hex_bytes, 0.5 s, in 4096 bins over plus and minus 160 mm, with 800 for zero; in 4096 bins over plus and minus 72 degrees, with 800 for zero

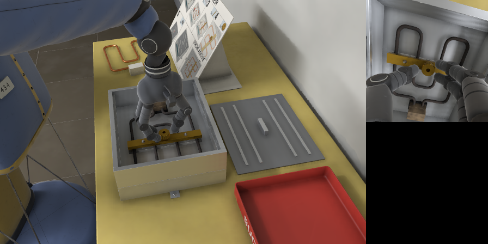R -79 652 732, 0 100 0, -94 0 -35, 32, tips 0 -28 176, 15 26 178, -15 27 178. Camera 1580, -3 65 76, 100 5 0

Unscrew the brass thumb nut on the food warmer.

8198048047F97F9DA2CA0800800800800800800800800800
